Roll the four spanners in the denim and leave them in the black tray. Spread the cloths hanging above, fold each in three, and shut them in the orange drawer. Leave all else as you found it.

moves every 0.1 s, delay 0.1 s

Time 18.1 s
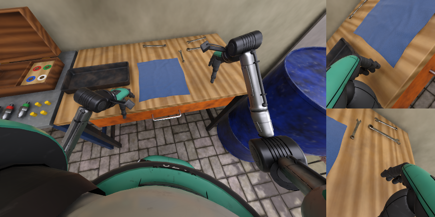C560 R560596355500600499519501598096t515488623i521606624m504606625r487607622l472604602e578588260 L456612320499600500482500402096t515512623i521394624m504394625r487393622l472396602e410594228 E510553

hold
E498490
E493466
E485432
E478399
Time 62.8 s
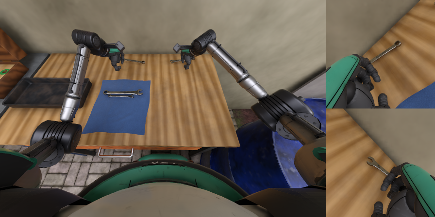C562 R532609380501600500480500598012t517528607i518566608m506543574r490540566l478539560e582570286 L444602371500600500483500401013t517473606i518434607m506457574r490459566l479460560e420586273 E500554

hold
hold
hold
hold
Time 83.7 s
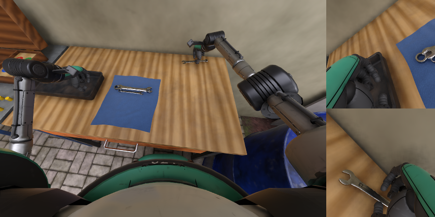C562 R553620403500600500492500600012t517528607i518566608m506543574r490540566l478539560e568559297 L410602338500600501498501400012t517472607i518434608m507457574r490459566l478461559e402590238 E500554

R500505502500501500500
R500504501
R500503501
hold
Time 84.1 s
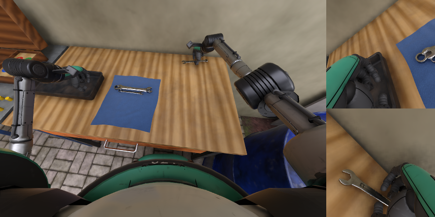C562 R553622404500600500493500600012t517528607i518566608m506543574r490540566l478539560e565559298 L410602338500600501498501400012t517472607i518434608m507457574r490459566l478461559e402590238 E500554

hold
hold
hold
R500501500
hold
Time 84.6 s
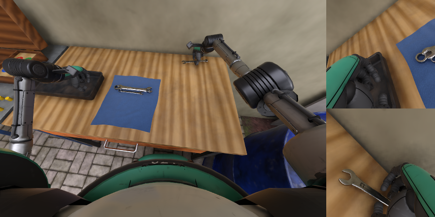C562 R553623404500600500493500600012t517528607i518566608m506543574r490540566l478539560e565558298 L410602338500600501498501400012t517472607i518434608m507457574r490459566l478461559e402590238 E500554

R499501500
hold
R500501499
R500501499
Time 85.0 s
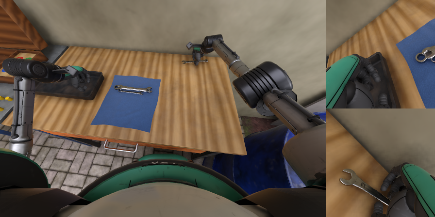C562 R553623404500600500493500600012t517528607i518566608m506543574r490540566l478539560e564558298 L410602338500600501498501400012t517472607i518434608m507457574r490459566l478461559e402590238 E500554

R500502500
R500501500
Ri500501500
hold
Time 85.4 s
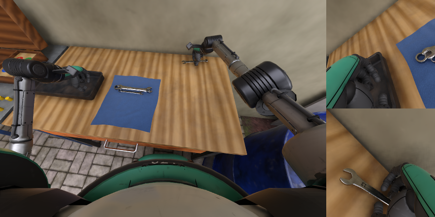C562 R553624404500600500493500600012t517528607i518566608m506543574r490540566l478539560e564558298 L410602338500600501498501400012t517472607i518434608m507457574r490459566l478461559e402590238 E500554

hold
Rt500505500i500495500
hold
R500501500i500495500
Rt500502500i500495500
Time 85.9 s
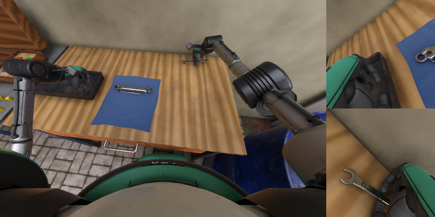C562 R553624404500600500493500600005t517532607i518562608m506543574r490540566l478539560e564558298 L410602338500600501498501400012t517472607i518434608m507457574r490459566l478461559e402590238 E500554

R500501500i500495500
Rt500502500i500495500
Rt500499499i500499499
Rt501502498i501498498m500500498r500500498l501501498
Rm500500497r500500497
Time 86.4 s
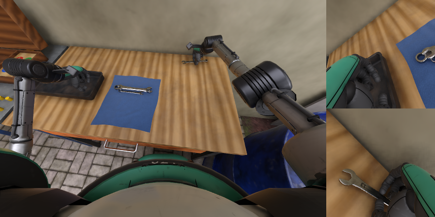C562 R553624404500600500493500600003t517533607i518558608m506543574r490540566l478539560e564558298 L410602338500600501498501400012t517472607i518434608m507457574r490459566l478461559e402590238 E500554

Rt500504498i500497499m500500497r500500497l501500497
Rt500503499m500500497r500500497l500500498
Rm500500497r500500497l500500498
Rm500500497r500500497l500500498
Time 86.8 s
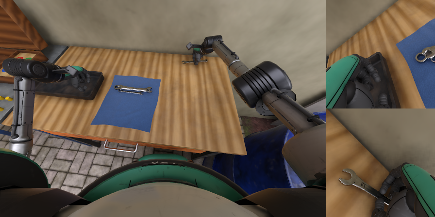C562 R553624404500600500493500600002t518534605i518558607m507543570r490540562l479539557e564558298 L410602338500600501498501400012t517472607i518434608m507457574r490459566l478461559e402590238 E500554

Rm500500497r500501498l500501498
hold
R500498500
R500495500i501496499m500501499r500501499l500500499
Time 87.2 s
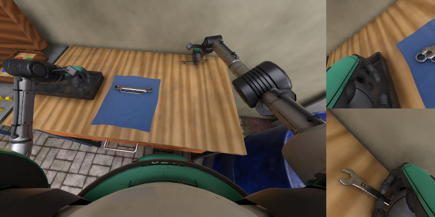C562 R553624404500600500493500600002t518534606i518558607m507543567r490541560l478540554e564558298 L410602338500600501498501400012t517472607i518434608m507457574r490459566l478461559e402590238 E500554

R500492500
R500490500
R500489500t500504499i500495498
R500489500t500505498m500500499r500501499l501501499
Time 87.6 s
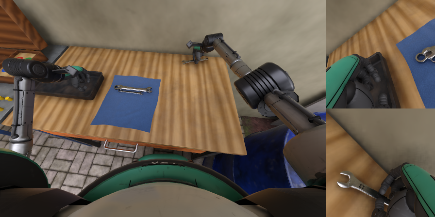C562 R553622404500600500493500600002t518534606i519557608m507544566r490542559l478540553e566559297 L410602338500600501498501400012t517472607i518434608m507457574r490459566l478461559e402590238 E500554

R500489500
R500490500t501506497i501496498m500500498r500501498l500501498
R500492500
R500495500
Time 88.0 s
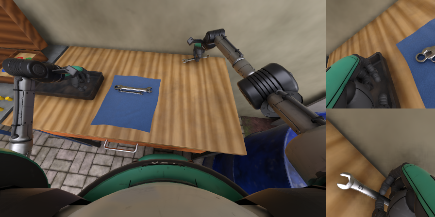C562 R553617404500600500493500600001t517534607i519556607m507544564r490543558l479542552e568559297 L410602338500600501498501400012t517472607i518434608m507457574r490459566l478461559e402590238 E500554

hold
hold
R496498496 L498499500
R491498492500501501500 L495499500
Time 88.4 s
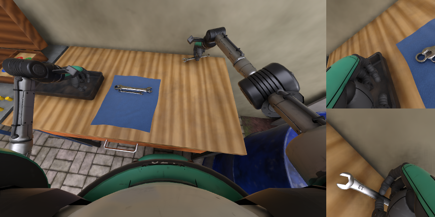C562 R553616404500600500493500600001t517534607i519555607m507544563r490543557l478542551e568558297 L410602338500600501498501400012t517472607i518434608m507457574r490459566l478461559e402590238 E500554

R486497488 L492498501
R482497485500501500500 L490497501
R478496482500502500500 L489497501
R477496481 L488497501
